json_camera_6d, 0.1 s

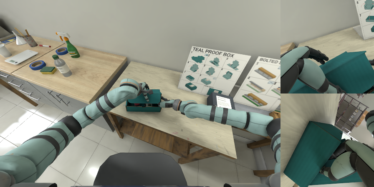R 119 27 647, -29 -52 81, -94 29 -15, 0, tips 10 31 103, 17 41 105, 4 41 102. L 42 1 593, 43 56 71, -3 79 -61, 77, tips 14 7 104, 18 -82 106, 3 -83 105. Base. Head 0 48. Camera 593, 0 -62 -78
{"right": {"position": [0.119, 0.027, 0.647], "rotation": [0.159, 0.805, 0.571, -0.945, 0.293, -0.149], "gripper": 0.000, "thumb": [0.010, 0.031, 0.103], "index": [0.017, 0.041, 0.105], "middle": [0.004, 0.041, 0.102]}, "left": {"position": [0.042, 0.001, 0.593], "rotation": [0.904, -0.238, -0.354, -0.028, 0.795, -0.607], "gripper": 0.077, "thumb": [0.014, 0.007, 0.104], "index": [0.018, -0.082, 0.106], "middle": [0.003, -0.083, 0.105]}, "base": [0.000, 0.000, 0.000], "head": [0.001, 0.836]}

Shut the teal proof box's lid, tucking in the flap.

{"right": {"position": [0.120, 0.030, 0.651], "rotation": [0.167, 0.812, 0.560, -0.944, 0.295, -0.148], "gripper": 0.000, "thumb": [0.023, 0.054, 0.092], "index": [0.015, 0.019, 0.091], "middle": [0.004, 0.036, 0.099]}, "left": {"position": [0.042, 0.003, 0.602], "rotation": [0.909, -0.266, -0.322, -0.028, 0.730, -0.683], "gripper": 0.062, "thumb": [0.011, 0.002, 0.105], "index": [0.018, -0.082, 0.106], "middle": [0.003, -0.083, 0.105]}, "base": [0.000, 0.000, 0.000], "head": [0.004, 0.836]}
